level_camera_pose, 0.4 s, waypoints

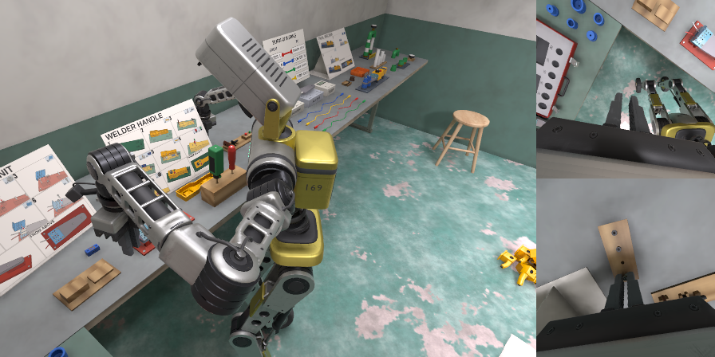R -251 848 1432, 0 100 0, 72 0 69, 8. L -255 565 506, 0 100 0, 30 0 95, 13. Base. Camera 883, 3 59 80, 100 -6 0
R437712608500600500572500569008 L436641376500600500530500595013 B500500500

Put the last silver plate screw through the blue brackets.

R439702609500600500572500569005
